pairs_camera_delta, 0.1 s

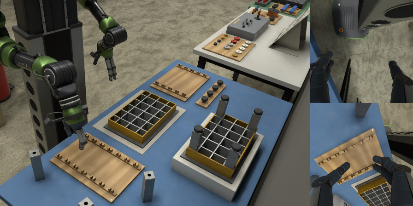R -259 119 959, -10 72 69, -57 -61 55, 54, tips 0 -36 146, 12 35 146, -12 35 147. L -253 -165 1430, -17 75 65, -68 -56 47, 126, tips 0 75 145, 12 -74 147, -12 -74 147. Base. Camera 822, 9 -80 -60

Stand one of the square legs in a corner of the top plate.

R: position x=+43 y=-6 z=-31 rotation rx=-1.6 ry=+2.5 rz=+2.4 grip=-1 index index_x=+0 index_y=+0 index_z=+1 middle middle_x=+0 middle_y=+0 middle_z=+0 | L: position x=+0 y=+0 z=+0 rotation rx=-0.1 ry=+0.0 rz=+0.0
